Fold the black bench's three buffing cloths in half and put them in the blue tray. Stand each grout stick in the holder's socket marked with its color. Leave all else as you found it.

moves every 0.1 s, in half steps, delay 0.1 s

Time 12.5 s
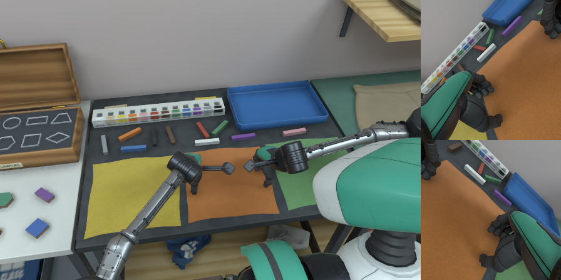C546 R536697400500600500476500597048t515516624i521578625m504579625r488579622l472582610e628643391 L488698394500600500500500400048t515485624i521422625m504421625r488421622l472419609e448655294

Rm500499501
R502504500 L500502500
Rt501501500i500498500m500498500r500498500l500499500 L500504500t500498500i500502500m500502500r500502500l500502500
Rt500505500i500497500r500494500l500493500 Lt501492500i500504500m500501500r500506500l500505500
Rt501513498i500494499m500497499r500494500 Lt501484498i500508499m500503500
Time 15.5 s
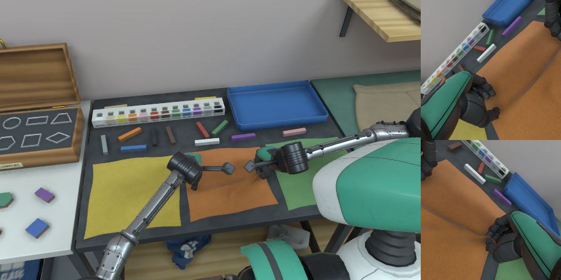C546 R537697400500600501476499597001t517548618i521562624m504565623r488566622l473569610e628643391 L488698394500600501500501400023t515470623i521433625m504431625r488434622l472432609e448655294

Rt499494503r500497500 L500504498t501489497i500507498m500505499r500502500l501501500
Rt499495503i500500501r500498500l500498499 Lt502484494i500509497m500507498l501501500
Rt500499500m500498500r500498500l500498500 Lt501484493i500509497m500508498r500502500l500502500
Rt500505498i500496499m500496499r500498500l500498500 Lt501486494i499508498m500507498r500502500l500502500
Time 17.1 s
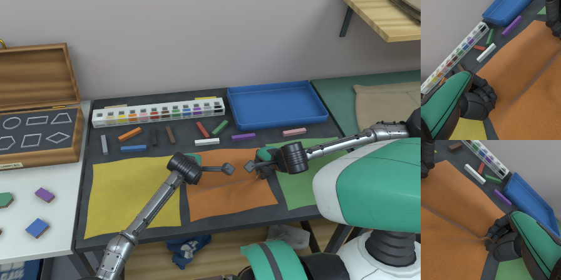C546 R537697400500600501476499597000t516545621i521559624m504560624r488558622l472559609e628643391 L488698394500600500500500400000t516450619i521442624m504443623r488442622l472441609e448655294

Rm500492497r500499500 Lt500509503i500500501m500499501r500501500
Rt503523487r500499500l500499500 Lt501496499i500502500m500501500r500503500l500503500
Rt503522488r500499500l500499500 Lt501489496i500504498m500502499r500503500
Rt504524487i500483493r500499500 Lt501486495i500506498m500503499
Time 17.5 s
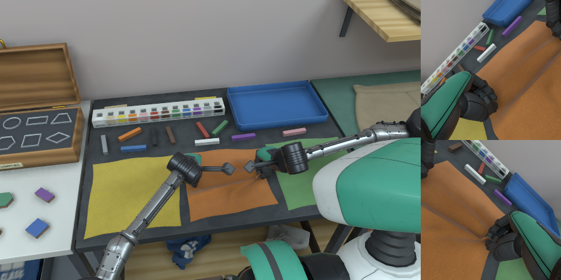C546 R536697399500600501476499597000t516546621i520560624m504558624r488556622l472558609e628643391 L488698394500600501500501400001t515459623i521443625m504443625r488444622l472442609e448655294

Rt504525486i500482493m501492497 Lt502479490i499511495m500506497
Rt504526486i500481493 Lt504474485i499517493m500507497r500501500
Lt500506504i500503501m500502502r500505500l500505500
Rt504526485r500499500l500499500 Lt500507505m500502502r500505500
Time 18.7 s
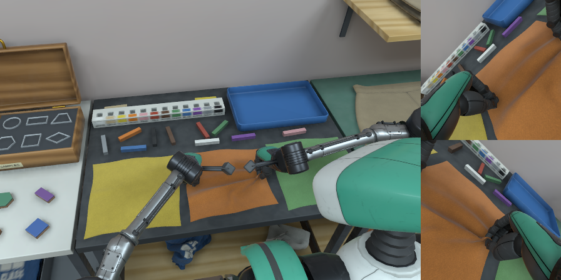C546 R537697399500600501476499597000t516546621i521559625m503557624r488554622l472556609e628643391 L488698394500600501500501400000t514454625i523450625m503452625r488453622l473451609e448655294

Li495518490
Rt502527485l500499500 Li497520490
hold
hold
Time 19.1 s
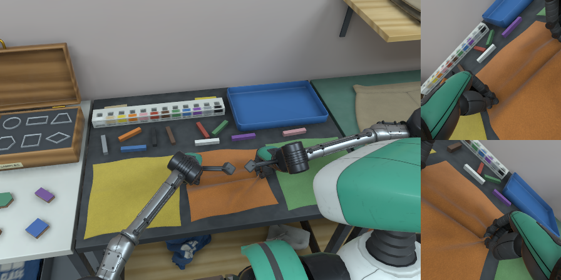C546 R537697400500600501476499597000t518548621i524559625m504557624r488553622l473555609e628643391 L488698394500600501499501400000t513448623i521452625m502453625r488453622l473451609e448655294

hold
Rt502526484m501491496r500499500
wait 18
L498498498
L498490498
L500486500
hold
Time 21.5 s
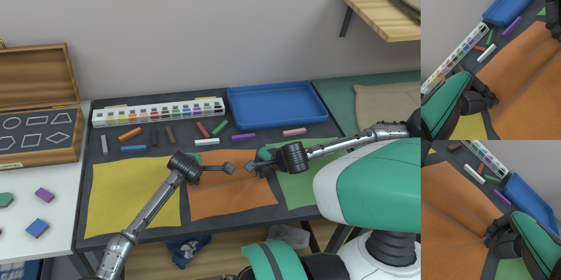C546 R537697400500600501476499597000t518548621i524559625m505557624r488553622l473555609e628643391 L488697394500600500500500400000t513448623i521452625m502453625r488453622l473451609e448655294

L500496500
hold
R500500500 L500500500t502509501i500497501m501497500r500496500l500496500
Lt501509501i501497501
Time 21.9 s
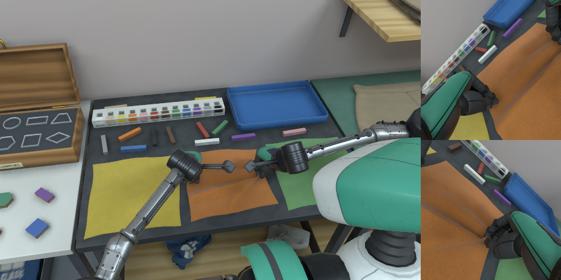C546 R537697400500600501476499597000t518548621i524559625m505557624r488553622l473555609e628643391 L488695394500600500500500400000t513448623i521452625m502453625r488453622l473451609e448655294

hold
Lt500505500i501499500
Lt500495497i501503499m500501500
Lt501482489i500510496m500505498
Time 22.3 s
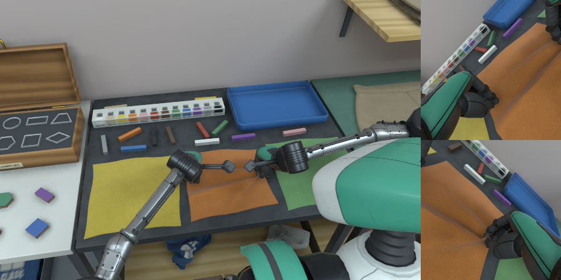C546 R537697400500600500476500597000t518548621i524559625m505557624r488553622l473555609e628643391 L488696394500600500500500400000t514451621i523452625m503451625r488449622l473448609e448655294

Lt501480488i500510496l500499500
Lt499494495i499500500m500497500r500495500l498492502
Lt498526505i501480505m500478503r498475502l497478503
Lt497544506i502459504m499465502r499465501l499471501
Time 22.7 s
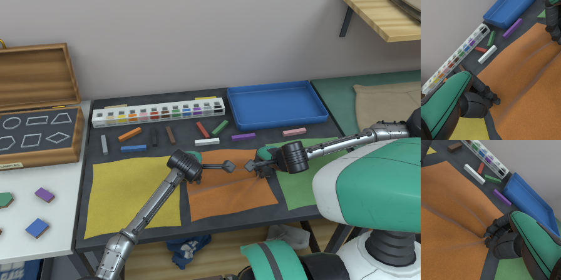C546 R537697400500600500476500597000t518548621i524559625m505557624r488553622l473555609e628643391 L488696394500600500500500400000t513445617i525455624m502451625r488449622l472445610e448655294

Lt496546505i501460502m500465501r500475500l501477499
Lt500531501i498474499m502481499r502490498l501486497
Lt502514500i498486498m502492499r501493498l502491497
Li498492498m501498499l501493498
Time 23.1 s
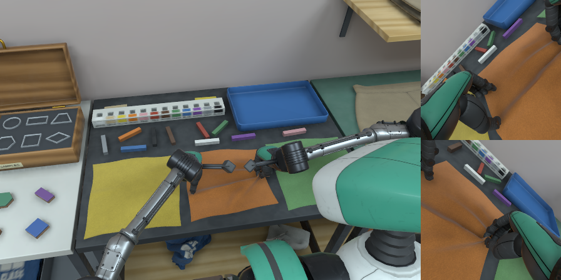C546 R537697400500600500476500597000t518548621i524559625m505557624r488553622l473555609e628643391 L488696394500600500500500400060t510491623i526417629m502414627r487417623l471416611e448655294

Lt502501500i498493498
Li499493497
Li499494497
hold
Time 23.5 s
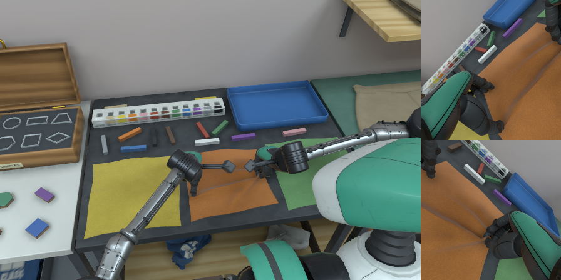C546 R537697400500600500476500597000t518548621i524559625m505557624r488553622l473555609e628643391 L488696394500600500500500400069t513496624i523411629m503412626r487411621l472410609e448655294

Lt501498501i499492499m501502500r500502500l500502500
Li499499500
Lt501498500i499504499l500501500
Li499509499
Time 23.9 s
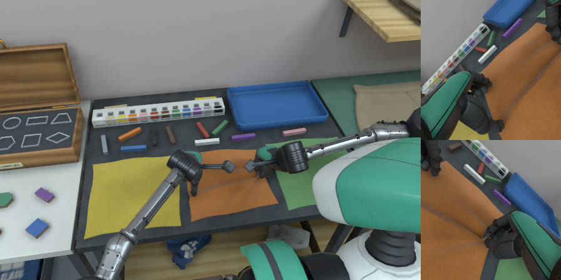C546 R537697400500600500476500597000t518548621i524559625m505557624r488553622l473555609e628643391 L488696394500600500500500400071t514494624i522404626m504413626r487412621l473412609e448655294

Lt501496500i500497500m500502500r500501500l500501500
Lt501487500i500500501m500506499r500504500l500503500
Lt500498501i500503500m500502500r500502500l500501500
Lt500502500i500508499
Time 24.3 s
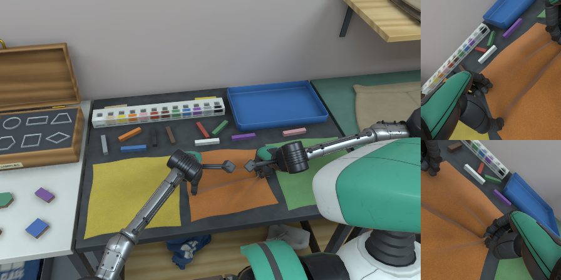C546 R537697400500600500476500597000t518548621i524559625m505557624r488553622l473555609e628643391 L488696394500600500500500400062t515489624i521408626m504416625r488414621l473413609e448655294

Lt500498500i500497500m500502500r500502500l500502500
Lt500500499i500499500m500501500
Li500503500
Lt500502500i500506499
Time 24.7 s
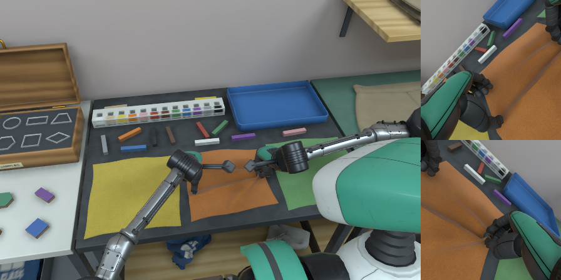C546 R537697400500600500476500597000t518548621i524559625m505557624r488553622l473555609e628643391 L488696394500600500500500400057t515486624i521410626m504418625r488417621l473415609e448655294

Lt500494500i500499500m500502500r500502500l500502500
Lt501484499i500502500m500506499
Lt500499500i500505500m500501500l500501500
Lt500505500
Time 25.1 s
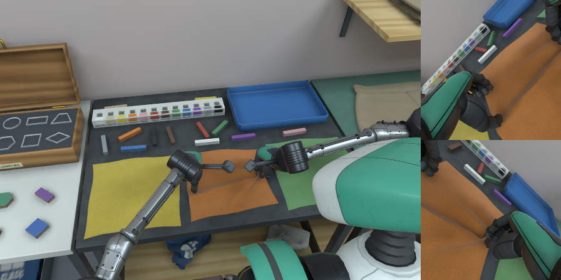C546 R537697400500600500476500597000t518548621i524559625m505557624r488553622l473555609e628643391 L488696394500600500500500400045t515478624i521415626m504422625r488419621l473417609e448655294

Lt499506501i500505500m500500501r500502500l500502500
Lt500502500m500501500
Lt500498500m500502500l500503500
Lt500497500i500501500r500503500
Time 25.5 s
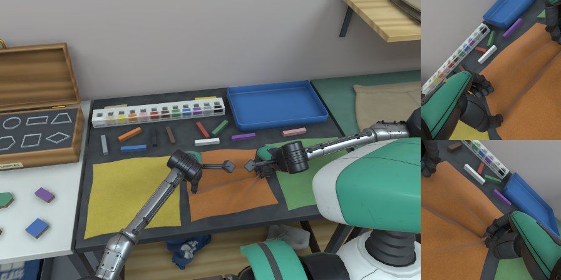C546 R537697400500600500476500597000t518548621i524559625m505557624r488553622l473555609e628643391 L488696394500600500500500400048t515485624i521422626m504421626r488420621l472419609e448655294

Lt501491499i500505499m500503499
Lt500499500i500502500m500501500
Lt500494499i500505499m500503499r500503500l500503500
Lt499502500i500499500m499500500r500502500
Lt500495500i500503500m500502500r500504500l500504500
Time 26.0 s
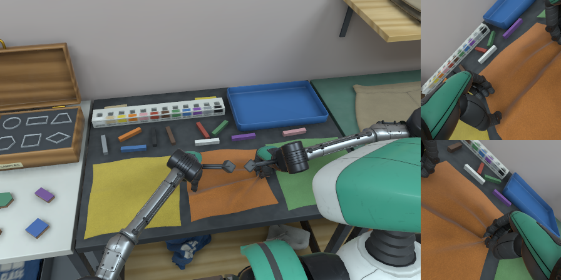C546 R537697400500600500476500597000t518548621i524559625m505557624r488553622l473555609e628643391 L488696394500600500500500400038t515478624i521426625m504424625r488424621l472422609e448655294

Lt500501501i500500501r500501500l500502500
Lt500498500i500501500m500501500r500502500
Lt501488498i500506499m500504500
Lt500499500i500503500m500502500r500502500l500502500
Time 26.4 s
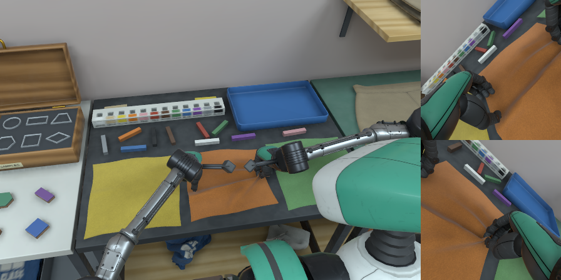C546 R537697400500600500476500597000t518548621i524559625m505557624r488553622l473555609e628643391 L488696394500600500500500400036t515477624i521427625m504425625r488427621l472425609e448655294

Lt500501500i500500501m500501500r500502500
Lt500498500i500502500m500502500r500504500l500504500
Lt500501501i500502500m500504500r500503500
Lt500495499i500505499m500502500
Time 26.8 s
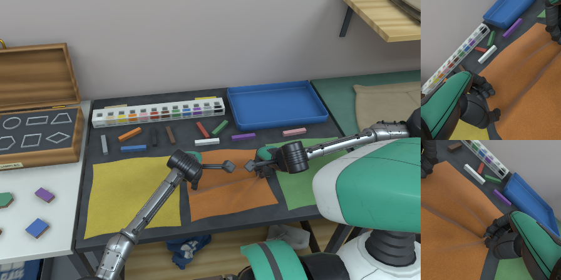C546 R537697400500600500476500597000t518548621i524559625m505557624r488553622l473555609e628643391 L488696394500600500500500400028t516472624i521431625m504428625r488430621l472428609e448655294

Lt499503500i500501500m500501500
Lt500498500i500501500r500502500l500502500
Lt500492498i500504499m500503499
Lt500500501i500501500m500503500
Lt500495499i500503500m500502500
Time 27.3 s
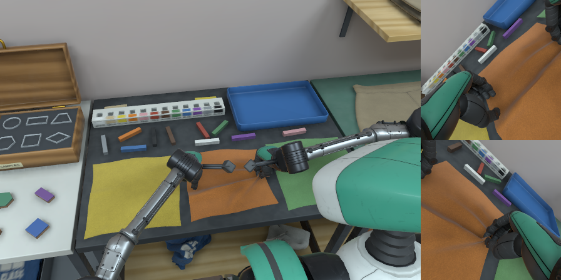C546 R537697400500600500476500597000t518548621i524559625m505557624r488553622l473555609e628643391 L488696394500600500500500400023t515470624i521434625m504431625r488433621l472430609e448655294

Lt500503501i500499501r500501500l500502500
Lt500501500r500502500
Lt500494499i500503499m500502500r500504500l500504500
Lt500499501i500503500m500504501
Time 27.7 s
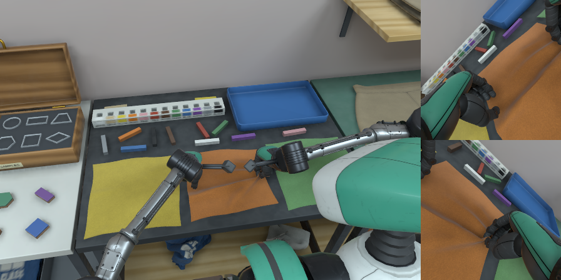C546 R537697400500600500476500597000t518548621i524559625m505557624r488553622l473555609e628643391 L488696394500600500500500400021t515469624i521435625m504433625r488434621l472432609e448655294

Lm500504500
Lt500495498i500503499m500502499
Lt500499500i500501500m500502500r500501500l500502500
Lt500498500i500501500m500501500r500502500
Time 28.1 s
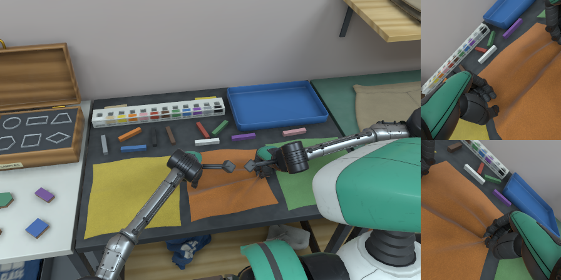C546 R537697400500600500476500597000t518548621i524559625m505557624r488553622l473555609e628643391 L488696394500600500500500400012t515465623i521439625m504437625r488437621l472435609e448655294

Lt501492498i500504499m500503499
Lt500502500i500501500m500501500
Lt500498499i500501500m500501500r500502500l500502500
Lt499504502i500498501m500500501r500501500
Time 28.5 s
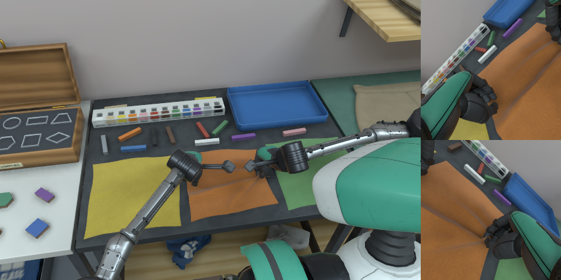C546 R537697400500600500476500597000t518548621i524559625m505557624r488553622l473555609e628643391 L488696394500600500500500400008t515463623i521441625m504439625r488439621l472437609e448655294

Lt500500501i501500500r500502500
Lt501488496i500507498m500504499
Lt500499500i500503500m500504500r500503500l501502500
Lt500498499m500501499
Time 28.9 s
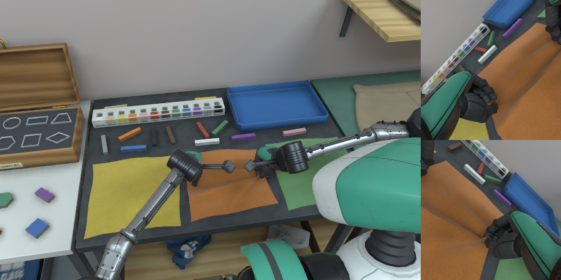C546 R537697400500600500476500597000t518548621i524559625m505557624r488553622l473555609e628643391 L488696394500600500500500400000t516458622i521444624m504441625r488441621l472439609e448655294

Lt499506502i500497501m500500501r500501500
Lt501500500i500501500m500501500l500501500
Lt501489497i500506498m500504499
Lt500501501i500499500m500501500
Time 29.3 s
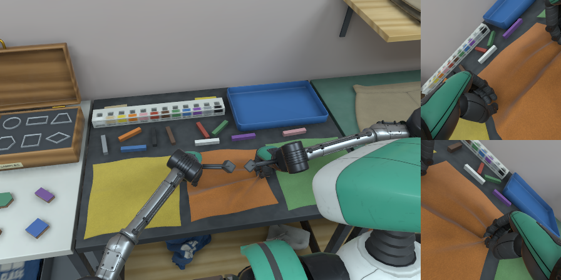C546 R537697400500600500476500597000t518548621i524559625m505557624r488553622l473555609e628643391 L488696394500600500500500400003t515460623i521443625m504443625r488443621l473441609e448655294

Lt500495498i500503499m500502499r500505500l500505500
Lt499505502i500499501m500500501r500501500l500501500
Lt500500502i500502501m500504501r500505500l500505500
Li500503501
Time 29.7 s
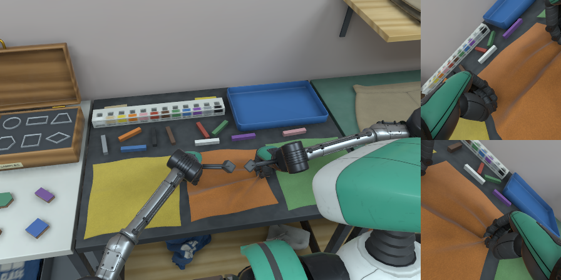C546 R537697400500600500476500597000t518548621i524559625m505557624r488553622l473555609e628643391 L488696394500600500500500400000t515459623i521444625m504444625r488445621l473444609e448655294

Lt500497500i500505500m500505500
Lt501494498i500504499m500502499
Lt502479491i499511495m500505497
Lt503473487i498514493m500507496
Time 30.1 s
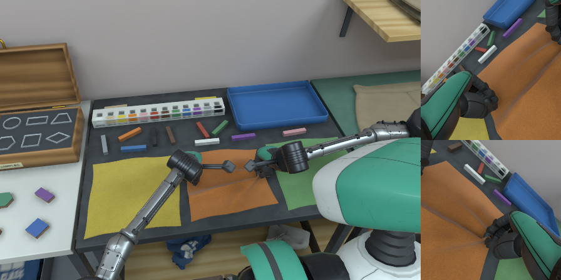C546 R537697400500600500476500597000t518548621i524559625m505557624r488553622l473555609e628643391 L488696394500600500500500400000t515457624i521447626m504449625r488449621l472447609e448655294

Lt502483493i499509496m500504498
Lt502495498i500504498m501501499
Lt501500500i501502500m501500501
hold
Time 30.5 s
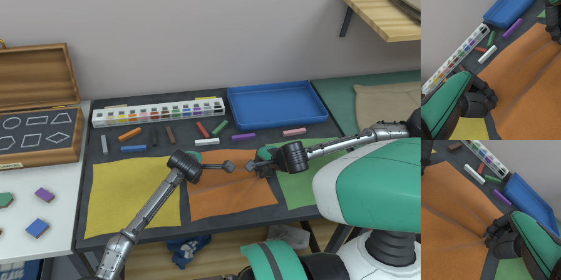C546 R537697400500600500476500597000t518548621i524559625m505557624r488553622l473555609e628643391 L488696394500600500500500400000t515455623i521446626m504449625r488449621l472447609e448655294

Lt500499499m500501500
hold
Lt500507501i500494501m499492501r499492502l498492502
Lt500527503i501476502m499477503r499479503l498481503
Lt500540501i501466500m500462500r500462500l499468500
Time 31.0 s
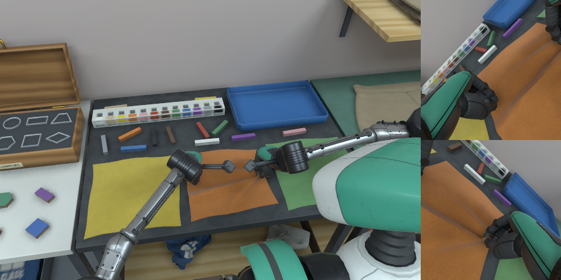C546 R537697400500600500476500597000t518548621i524559625m505557624r488553622l473555609e628643391 L488696394500600500500500400000t514457623i521445626m504448625r488447622l472445610e448655294

Lt500534499i500474499l502469497
Li499482498l501483497
Li499492498m500493499r500493499l502492498
Ll501496498
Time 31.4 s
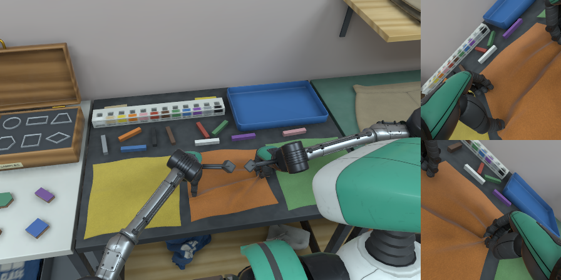C546 R537697400500600500476500597000t518548621i524559625m505557624r488553622l473555609e628643391 L488696394500600500500500400070t515496625i522411627m504411626r487410622l471410609e448655294

Lt501502500
L500498500
hold
hold
